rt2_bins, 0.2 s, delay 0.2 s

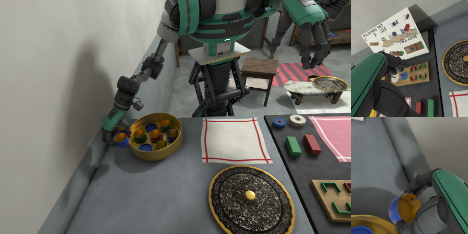R 307 -595 103, -1 -1 -100, 33 -95 0, 46, tips 15 13 124, 23 75 125, 6 74 125, -10 41 58, -21 41 52. L 491 -74 385, 0 0 -100, -100 0 0, 96, tips 15 12 123, 21 -106 124, 4 -106 125, -13 -107 122, -28 -104 102. Base. Camera 838 -465 586, -75 15 -64, 29 95 -12

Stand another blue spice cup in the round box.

0 102 157 126 128 127 112 171 128 128 128 128 128 128 128 128 128 128 129 127 128 128 128 128 128 128 128 128 128 0 128 128 128 128 128 128 128 128 128 128 128 128 128 128 128 128 128 128
